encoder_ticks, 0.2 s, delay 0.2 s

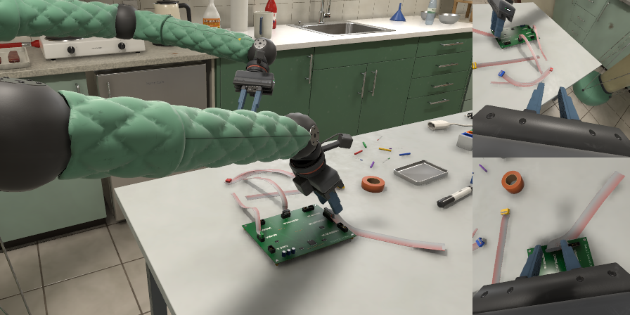R joints 87 13 -105 69 -103 46 -150, 1005 105 50, 43 28 -86, 55 -83 0, 37. L joints 73 64 -80 85 -45 78 -88, 792 410 148, -14 -78 -61, -98 18 0, 28. Torso joints 664. Camera 882 -697 536, -10 90 -43, 99 11 1
3037,2201,850,2834,872,2567,346,37,2879,2772,1139,3014,1537,2932,1043,28,664

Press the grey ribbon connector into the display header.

3037,2199,851,2830,875,2568,343,17,2879,2773,1140,3015,1536,2931,1044,28,664
